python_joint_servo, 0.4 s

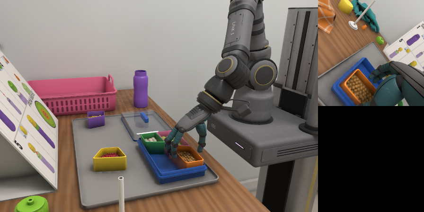R joints 11 12 54 130 -72 37 95, 395 198 52, 0 -9 -100, 100 3 0, 58, tips 13 4 104, 18 74 105, 3 75 105. Torso joints 489. Base. Camera 658 731 368, -31 -89 -32, -94 33 2
arm.servo_j([0.189, 0.203, 0.938, 2.270, -1.258, 0.642, 1.662])
arm.gripper.move(0.058)
arm.move_thumb(0.013, 0.004, 0.104)
arm.move_index(0.018, 0.074, 0.105)
arm.move_middle(0.003, 0.075, 0.105)
torso.move(0.489)
base.move(0.000, 0.000, 0.000)

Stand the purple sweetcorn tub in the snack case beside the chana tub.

arm.servo_j([0.284, 0.107, 0.932, 2.236, -1.043, 0.651, 1.515])
arm.gripper.move(0.068)
arm.move_thumb(0.013, -0.001, 0.104)
arm.move_index(0.018, 0.079, 0.105)
arm.move_middle(0.003, 0.079, 0.105)
